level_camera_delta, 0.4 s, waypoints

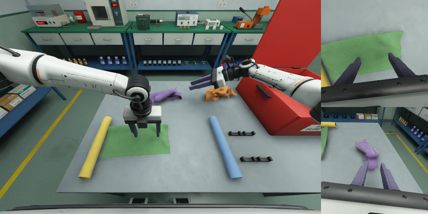R 188 387 519, -77 57 28, 34 0 94, 39. L -62 446 236, 0 100 0, 100 0 2, 89. Base. Head 0 48. Camera 1299, 0 74 67, 100 0 0

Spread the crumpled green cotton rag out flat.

R500500500 L455514500499498500507 B500500500
